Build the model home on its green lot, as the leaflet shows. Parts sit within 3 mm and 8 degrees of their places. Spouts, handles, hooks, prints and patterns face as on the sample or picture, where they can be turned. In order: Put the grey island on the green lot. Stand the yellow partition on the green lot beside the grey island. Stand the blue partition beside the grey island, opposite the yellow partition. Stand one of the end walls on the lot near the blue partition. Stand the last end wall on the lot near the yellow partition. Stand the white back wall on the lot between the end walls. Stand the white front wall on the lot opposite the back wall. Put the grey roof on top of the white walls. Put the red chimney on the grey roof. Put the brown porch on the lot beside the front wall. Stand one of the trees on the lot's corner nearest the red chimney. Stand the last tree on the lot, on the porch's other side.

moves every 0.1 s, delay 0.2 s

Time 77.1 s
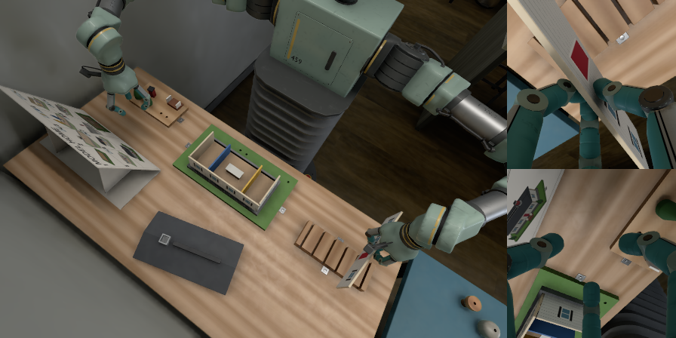C564 R423675381500600500557500582057t500464646i531518646m468518647e430615451 L603676277500600499432500573000t500510645i505495643m495495644e667608308

L457498564501525501500e467489480
L456498563500525501500
L454499561500525501500
L453499560500525501500
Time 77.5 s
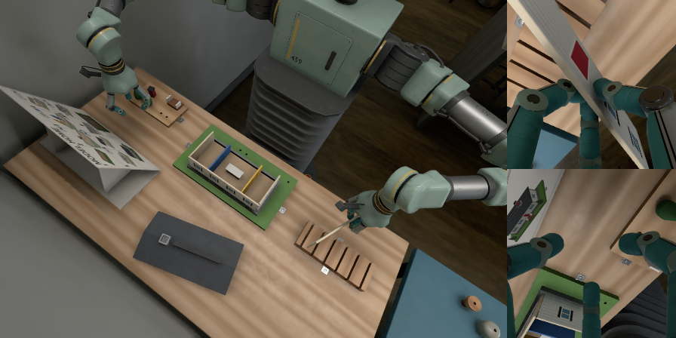C564 R423676381500600500557500582057t500464646i531518646m468518647e430615451 L590676296499600500454499589000t500510645i505495643m495495644e662606304

L450499557501525501500
L448499555501525501500
L445499553501525501500
L445499552500525501500
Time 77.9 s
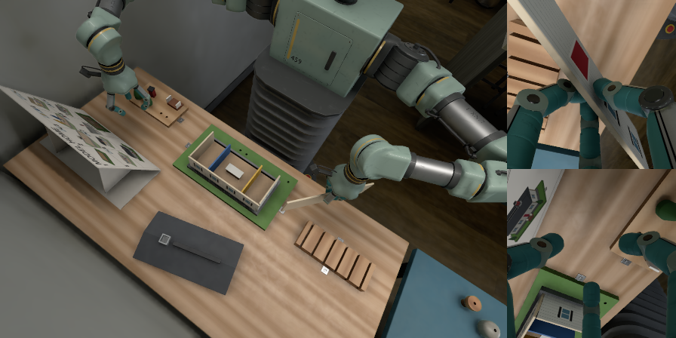C564 R423676381500600500557500582057t500464646i531518646m468518647e430615451 L575676313498600500478500598000t500510645i505495643m495495644e645602295

L445499553500525501500
L446499554500525501500
L446499554500525501500
L444499551501525501500
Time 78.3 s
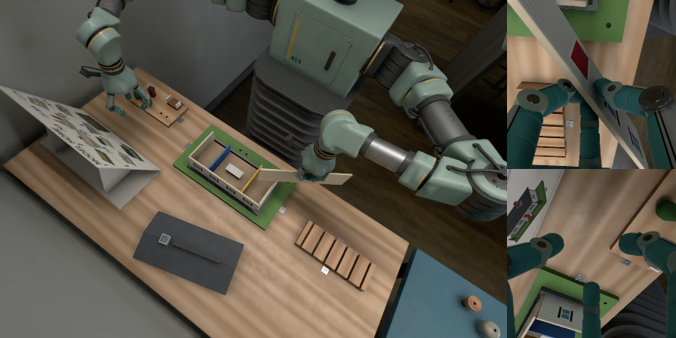C564 R423676381500600500557500582057t500464646i531518646m468518647e430615451 L558676329498600500505500600000t500510645i505495643m495495644e618600289

L442500548500525502500
L441504545500525502500
L442512542500524502500
L446521538500522501500
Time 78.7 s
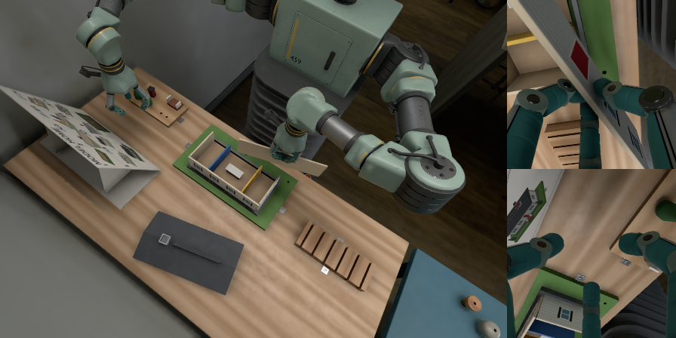C564 R423676381500600500557500582057t500464646i531518646m468518647e430615452 L540676344498600501531500595000t500510645i505495643m495495644e590600292

L454530531500518501500
L465535524500514501500
L478532515500509501500
L488524508
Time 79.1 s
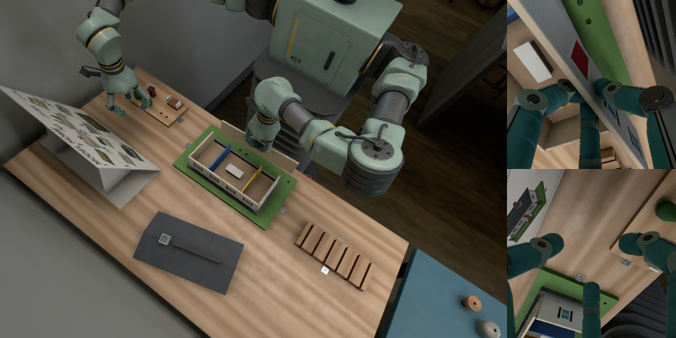C564 R423676381500600500557500582057t500464646i531518646m468518647e430615452 L524683355497600501551500586000t500510645i505495643m495495644e567603300

L496514503
L500506502
hold
hold
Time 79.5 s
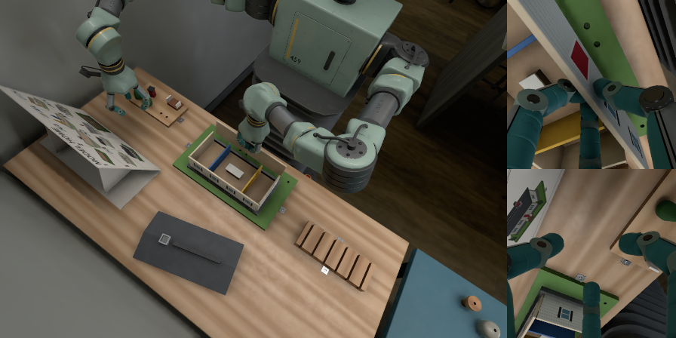C564 R423676381500600500557500582057t500464646i531518646m468518647e430615451 L519690358497600502556500583000t500510645i505495643m495495644e560609303

hold
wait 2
L502498499
hold
hold
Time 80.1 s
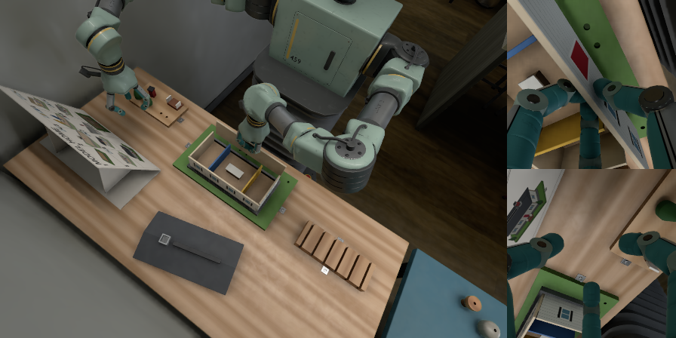C564 R423676381500600500557500582057t500464646i531518646m468518647e430615451 L519691358497600502556500583000t500510645i505495643m495495644e560610304

L502499500
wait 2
L499500498500501500500
L497502495
L494503492500502500500
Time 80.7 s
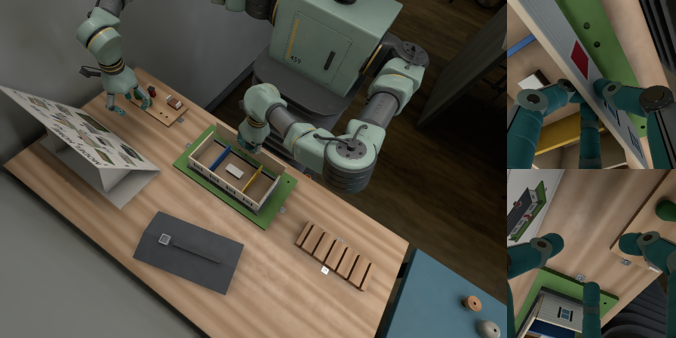C564 R423676381500600500557500582057t500464646i531518646m468518647e430615451 L519691358497600502556500583000t500510645i505495643m495495644e560609303

L494504490500501500500
L495504491
L496504493
L498504496
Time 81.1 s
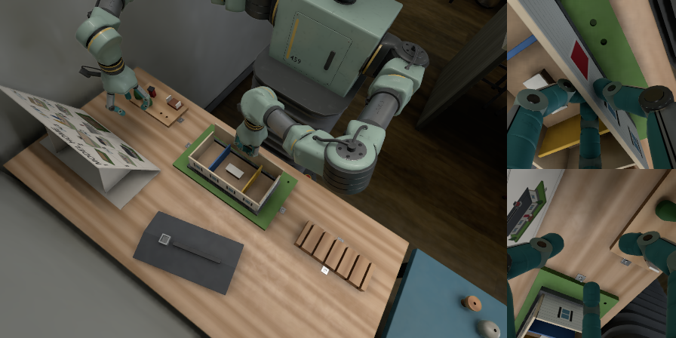C564 R423676381500600500557500582057t500464646i531518646m468518647e430615451 L517692356497600502558500582000t500510645i505495643m495495644e560610303

L500504498
L501504500
L502503500
L502503500
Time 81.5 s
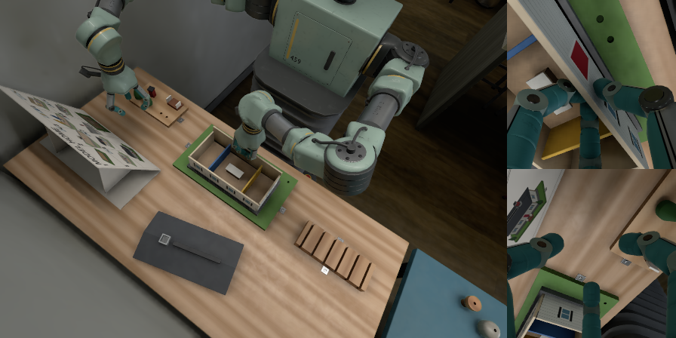C564 R423676381500600500557500582057t500464646i531518646m468518647e430615451 L516694354497600502558500582000t500510645i505495643m495495644e561611303

L503502499
L504502498
L504501498
L503501499499500499500
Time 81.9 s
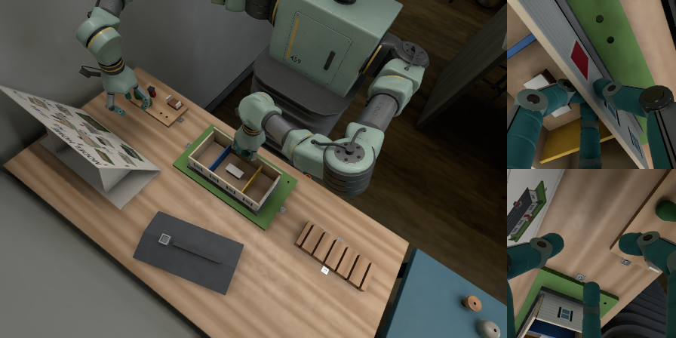C564 R423676381500600500557500582057t500464646i531518646m468518647e430615452 L516695354497600502558500582000t500510645i505495643m495495644e561612303

L502502500
L501504501498500498500
L500505501
L500507501499500498500
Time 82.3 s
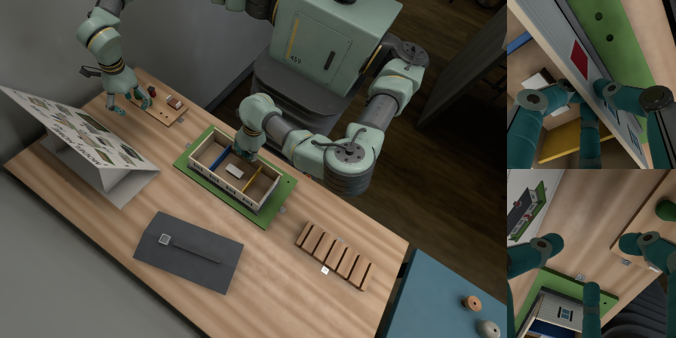C564 R423676381500600500557500582057t500464646i531518646m468518647e430615452 L517695354498600501558500582000t500510645i505495643m495495644e561612303

L500509501
L500511502
L500512502
L501512501
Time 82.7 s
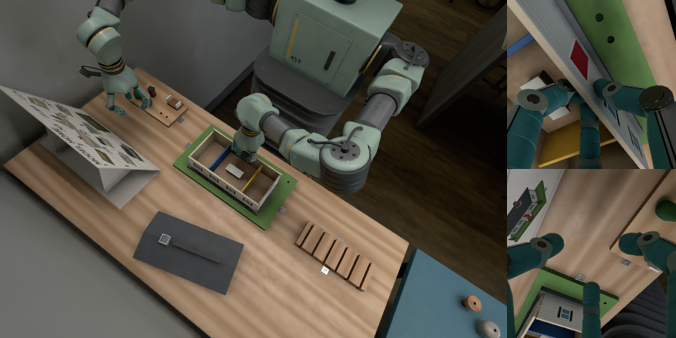C564 R423676381500600500557500582057t500464646i531518646m468518647e430615451 L516697354499600500558500582000t500510645i504494643m495495644e559612304

L502511500
L502509500
hold
hold
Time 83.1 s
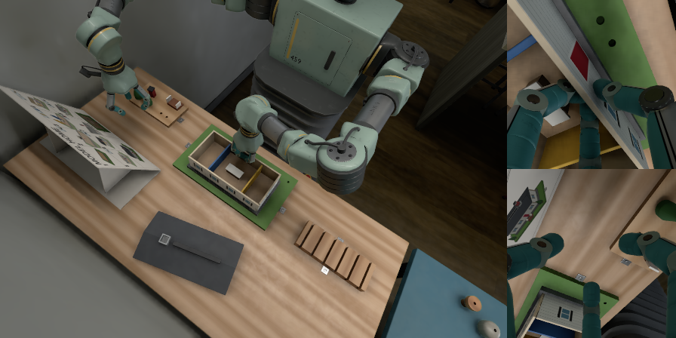C564 R423675381500600500557500582057t500464646i531518646m468518647e430615451 L516699354500600500558500582000t500509645i504494643m495494643e558614304

hold
L502506500t500485491i484511487m517512487
L502503500t500500501i499500500m501500500
L502502500t500502500i501499500m499499500
L502499500t500503500i502499500m498499500
L501493501t500502499i502499499m498499499
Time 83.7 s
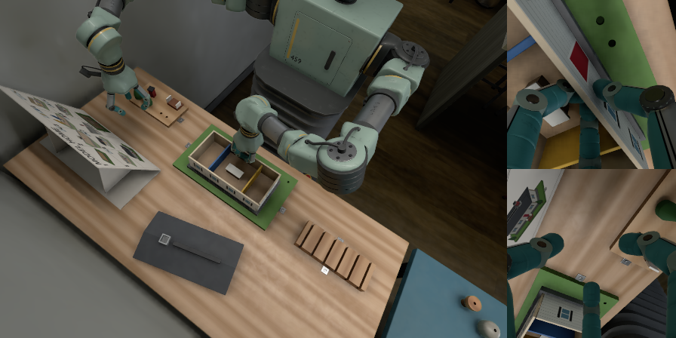C564 R423676381500600500557500582057t500464646i531518646m468518647e430615451 L516699354500600500558500582002t500510645i505494643m494494644e558614304

L502487501
L502478501
L502471501
L500468499
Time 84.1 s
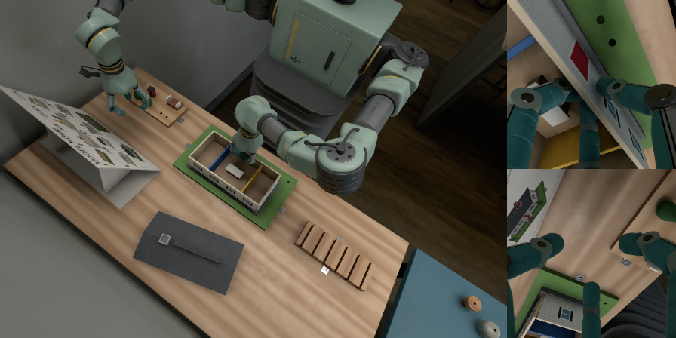C564 R423676381500600500557500582057t500464646i531518646m468518647e430615451 L516699354500600500558500582008t500513645i508492643m492492644e558614304

L499470496t500504500i505498501m495498501
L495479487499499501500t500509501i510496502m490496502
L490487478498498502500t500510502i511496503m489496503
L483493465497496503500i509497503
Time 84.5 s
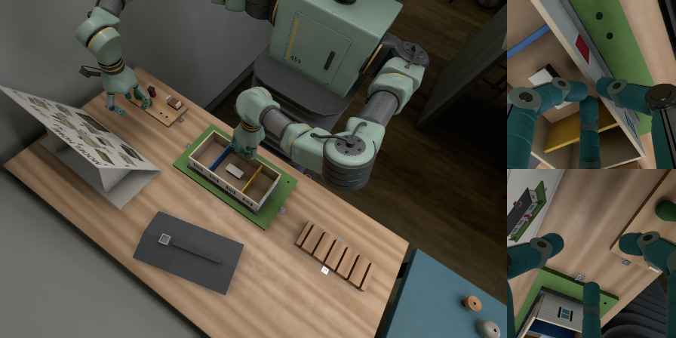C564 R423676381500600500557500582057t500464646i531518646m468518647e430615452 L516690354500600500558500582010t500514645i509492643m491492644e559607304

L477497454497495504500t500504501m495498501
L473498444497494505500i503499500
L470499439497494505500i502500500
L469499436496494506500m499500500
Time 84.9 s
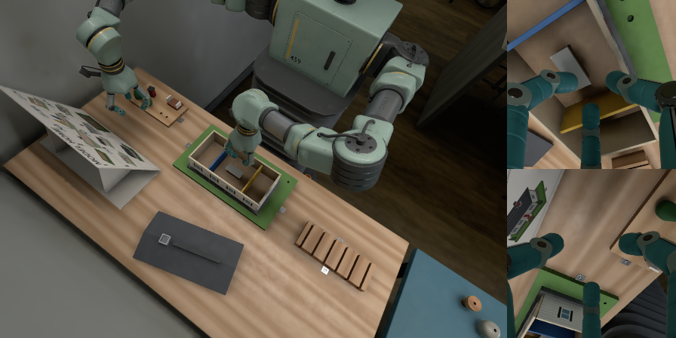C564 R423676381500600500557500582057t500464646i531518646m468518647e430615451 L511687345498600498555503583031t500524647i520488646m480488646e562604302

L468499436496494506500
L468499435496494506500
L468499435496493506500
L468500435497493506500
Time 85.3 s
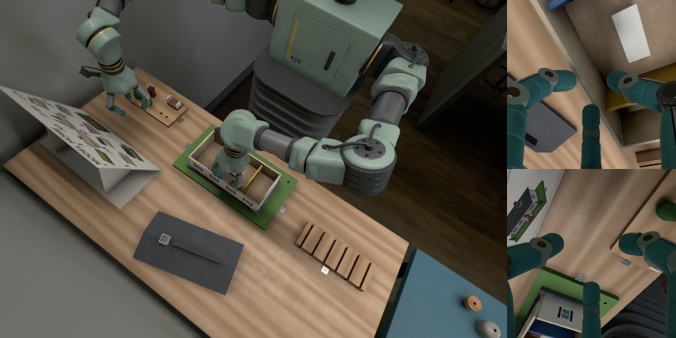C564 R423676381500600500557500582057t500464646i531518646m468518647e430615452 L502687326492600494549509587033t500525647i521488646m479487646e566604300

L468502435497493507500
L468506435497494507500
L469511436496494507500
L470517439496494506500
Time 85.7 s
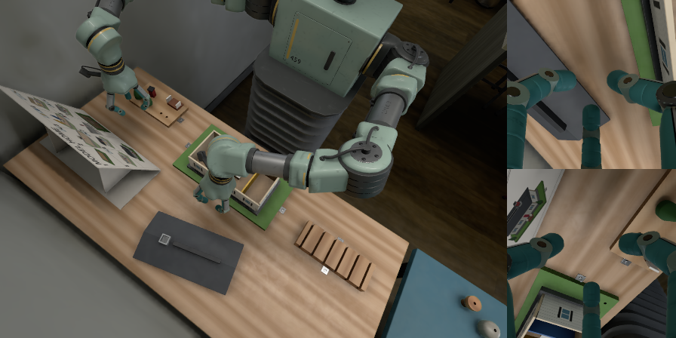C564 R423676381500600500557500582057t500464646i531518646m468518647e430615452 L491688306487599490542514590033t500525647i521488646m479488646e565607300

L472522443497494506500
L476523451497495505500
L481522461498496505500
L488517474
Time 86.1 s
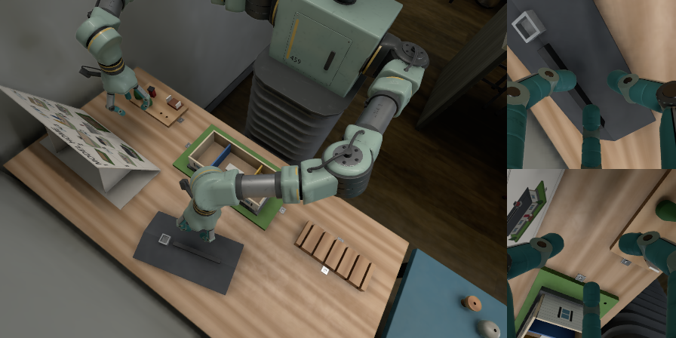C564 R423676381500600500557500582057t500464646i531518646m468518647e430615452 L481692287482597486535519591033t500525647i521488646m479488646e560615303

L494511485
L498506493
hold
hold
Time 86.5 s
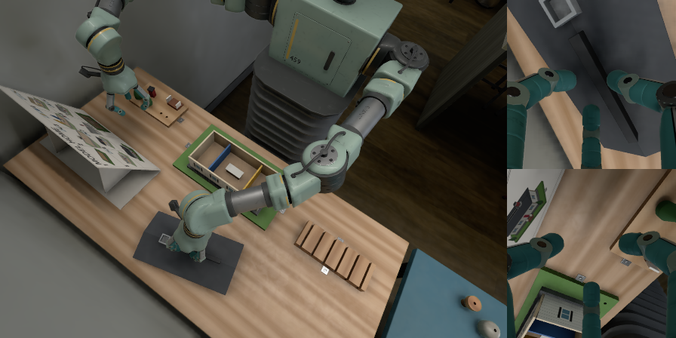C564 R423676381500600500557500582057t500464646i531518646m468518647e430615452 L476698276479597485531522592033t500525647i521488646m479488646e553623309

hold
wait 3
L503498502
L503498503
hold
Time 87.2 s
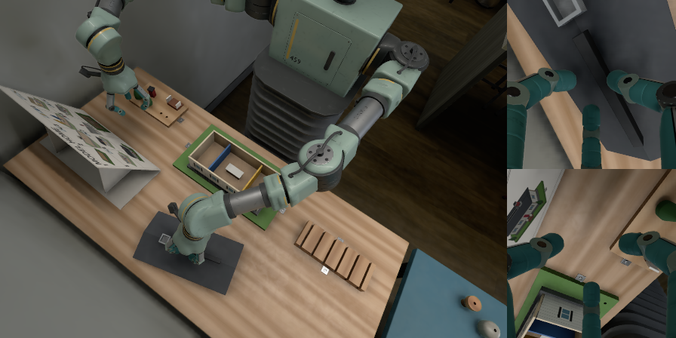C564 R423676381500600500557500582057t500464646i531518646m468518647e430615452 L475699275478596484531522592033t500525647i521488646m479488646e552624310

hold
L503498501
hold
hold
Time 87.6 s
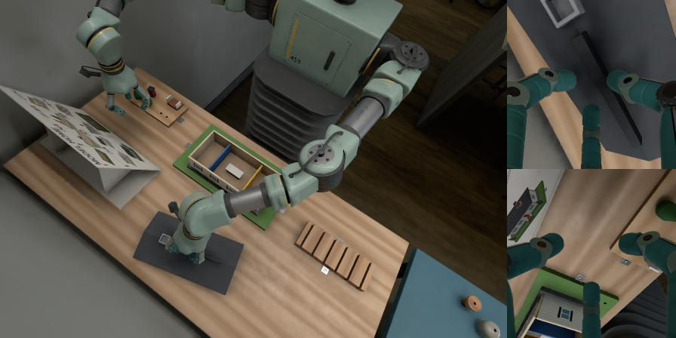C564 R423676381500600500557500582057t500464646i531518646m468518647e430615452 L475699275478596484531522592033t500525647i521488646m479488646e553624309

L503500500
L503503500500500499500
L503509500
L503513501t500496500i497502500m503502500
L503514501t500495500i496502500m504502500
L503511501t500495500i496502500m504502500
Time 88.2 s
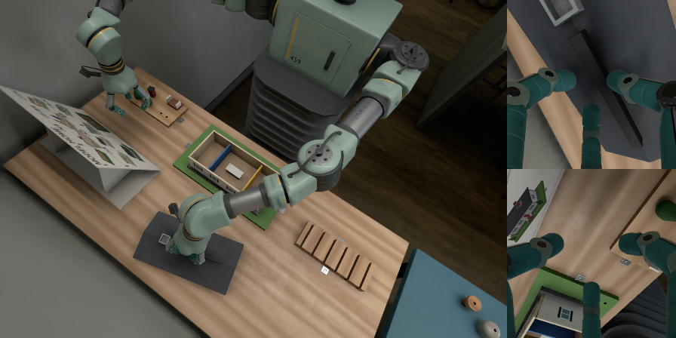C564 R423676381500600500557500582057t500464646i531518646m468518647e430615452 L476701275479597484532522592033t500525647i521488646m479488646e552625310

Lt500495500i496502500m504502500
L503503501t500495500i496502500m504503500
Lt500501500i496502500m504503500
L502500501t500502500i496503500m504503500
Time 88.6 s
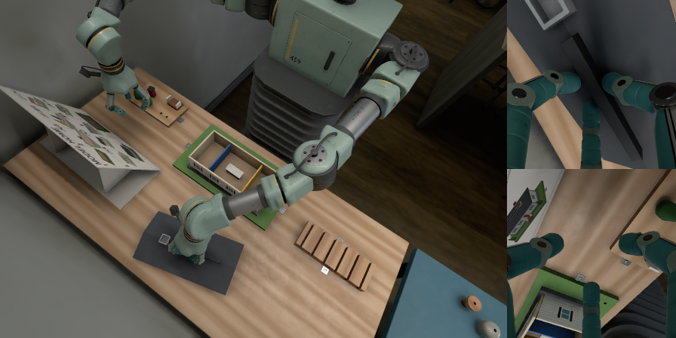C564 R423676381500600500557500582057t500464646i531518646m468518647e430615452 L476705275479597484532522592023t500519647i517490646m483490646e551628311

Li501500500m505503500
L502501502m505503500
Lm505503500
Lt500494498i491506496m508506495
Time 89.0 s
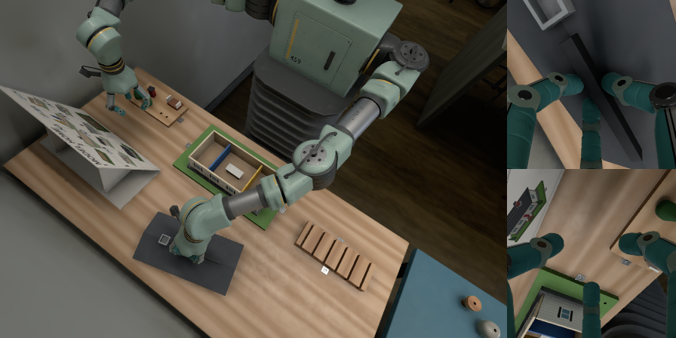C564 R423676381500600500557500582057t500464646i531518646m468518647e430615452 L476705275479597484532522592018t500519647i514491647m487492647e551629312

Lt500481491i475515485m522515483
L503499501t500471482i465521471m532521468
L503496501t500469479i469521471m531523467
L503492502t500469479i474521475m529523469
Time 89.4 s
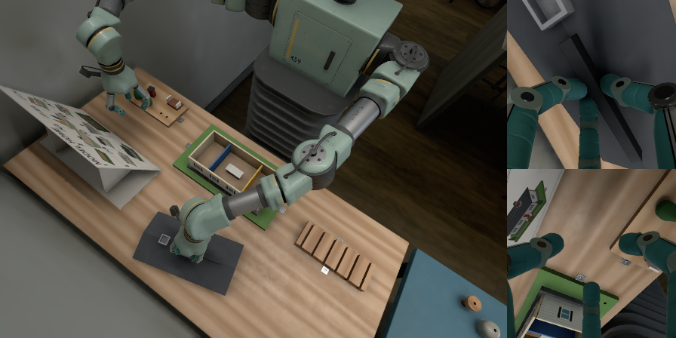C564 R423676381500600500557500582057t500464646i531518646m468518647e430615452 L476705275479597484532522592008t500517646i506493644m494493645e550629312

L503484501i475521476
L503474502m528524470
L504463504499500500500
L506454509499501500500t500470480i476521477
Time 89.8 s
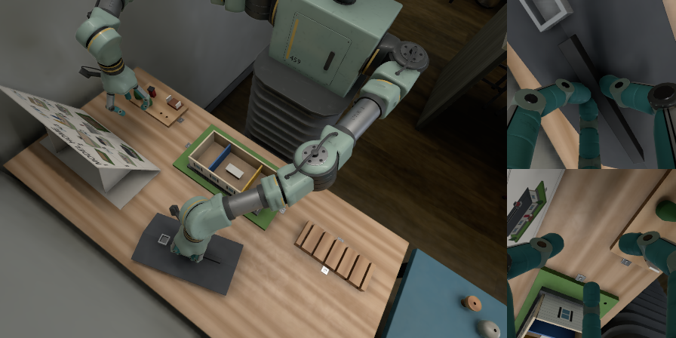C564 R423676381500600500557500582057t500464646i531518646m468518647e430615452 L476703275479597484532522592006t500516645i505494642m495494644e551628311

L510450517
L515450526500503500500i477521478m527523471
L521456539500504500500
L526464549501506500500e529467482
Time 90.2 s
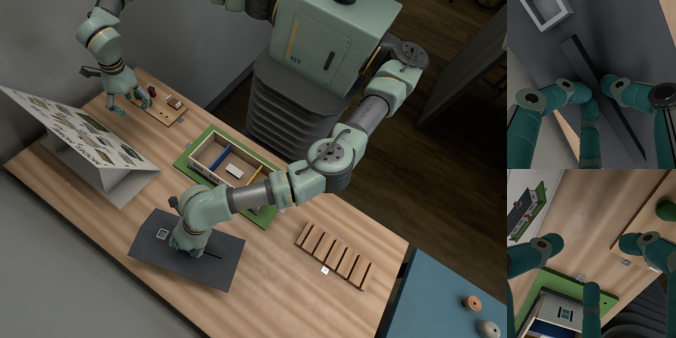C564 R423676381500600500557500582057t500464646i531518646m468518647e430615452 L477691277479596484532523592005t500517646i505494642m495495644e555618307

L531475559501507500500i478520478m526523471e528473484
L534484566501507500500t500468479i479520479e525480487
L536491570500508500500e521485490
L537495572500508500500t500468478m526524472
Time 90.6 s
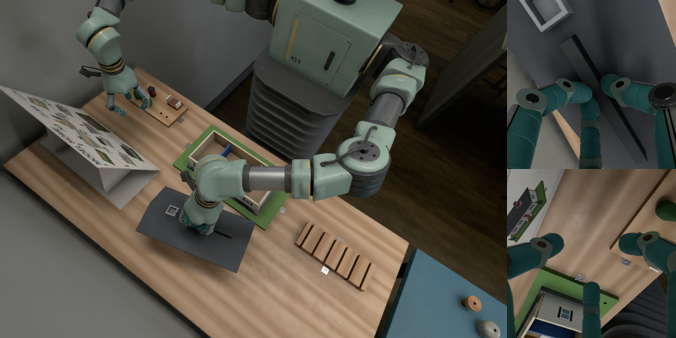C564 R423676381500600500557500582057t500464646i531518646m468518647e430615452 L484681292478596485538522590005t500517646i505495642m495495644e564607301

L537497572500508499500i480521480m525524472
L536498572501508499500
L535499569501508499500
L533499564501507500500t499467477i481520481m525524473
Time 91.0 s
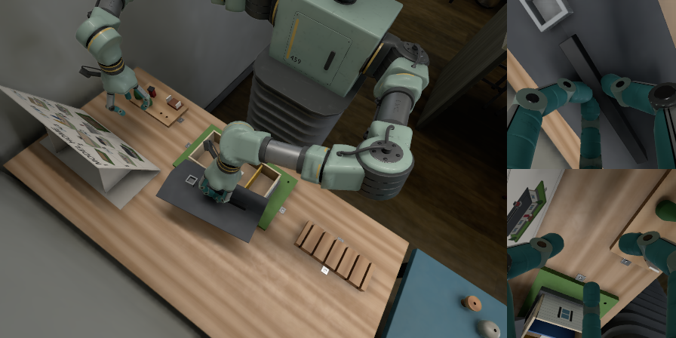C564 R423676381500600500557500582057t500464646i531518646m468518647e430615452 L494679313477596486545523586005t500518646i505495643m495496644e571602298

L529499555501506500500
L525499546500505500500t499467477i482520482m524524473
L519499534500504500500
L513499524500503500500t499466477i483521483
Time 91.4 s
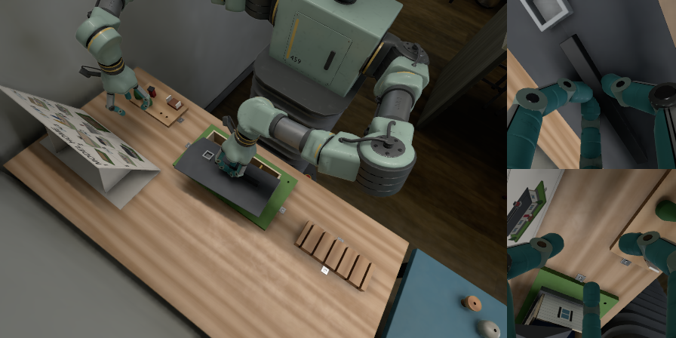C564 R423676381500600500557500582057t500464646i531518646m468518647e430615452 L503679333476597488551522583005t500518646i505495643m495496644e570599299

L508499513
Lt499466476i484521483m523525473
hold
hold
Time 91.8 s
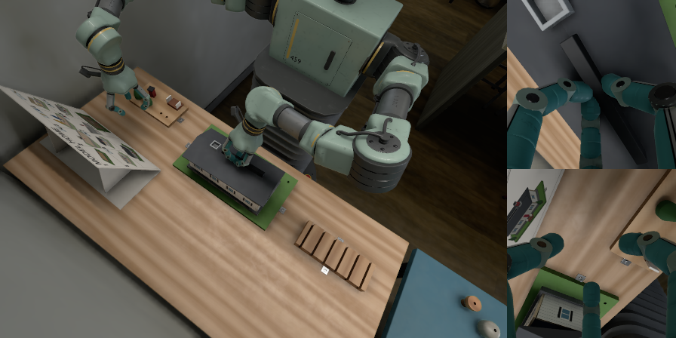C564 R423676381500600500557500582057t500464646i531518646m468518647e430615452 L507679340476596489554523581005t500518646i505495643m495496644e568599300

Lt499466476i485521484m522525474
hold
Lt499466475i486521485m522526474
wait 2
L501499500t499465475i487521486m521526475
hold
Lt499465475i488521487
L501498500
hold
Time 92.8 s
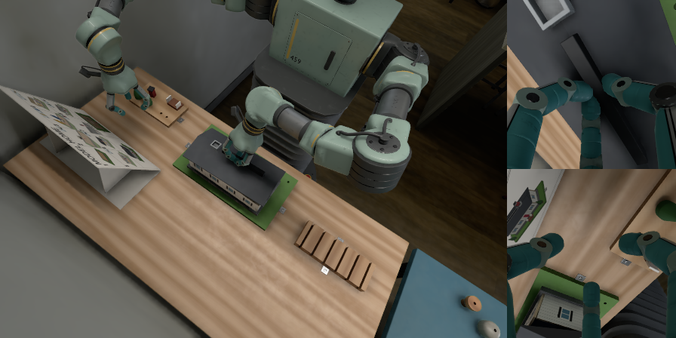C564 R423676381500600500557500582057t500464646i531518646m468518647e430615452 L507680340476597489554522581005t500518646i506496643m495496644e568599300

hold
R504498504500502500500 L501498499504501499500t499465474i489521487m520526476
R507498508500504500500t500504500i497498500m504498500 L500498498508502497500
R513498517500509500500t500509500i496498500 L499498497512502495500
R518498526500513501500t500504500i496498500m504497500 L499499497513502495500t499464474i490522487m520525476
R522499535500518501500t500504500i496498500m504497500 L500501498510502496500
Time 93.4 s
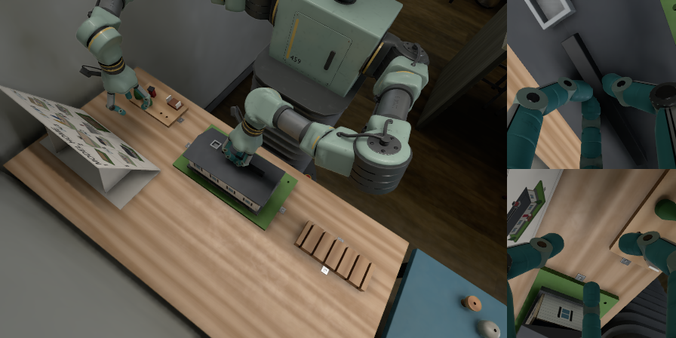C564 R423676382501600500558500582056t500464646i531518646m469518647e430615452 L507680340477597492554519582005t500519646i506496643m495497644e569599299

R523499541500522500500t500503500i496498500m504497500 L501504499
R522502544500524500500t500501500i499499500m501500500 L501506500
R519504544500526500500t500507498i491495497m509495497 L501507500t499464474i490522488
R515509543501526500500t500501500i498499500m502499500 L501507500t499464474
